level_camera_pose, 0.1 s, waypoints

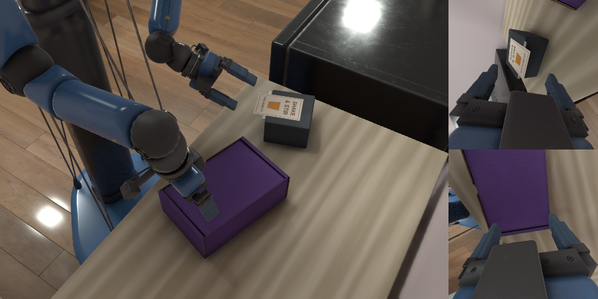R -73 724 481, 20 97 13, 63 -2 -77, 94. L 27 753 805, 86 47 -21, -46 88 11, 94. Base. Camera 857, -2 77 64, 100 2 0
R482681370520597513563498423094 L507688451586547479454588511094 B500500500

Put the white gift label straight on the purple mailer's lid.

R482681370521597513563497422094 L508689451586547478454588510094
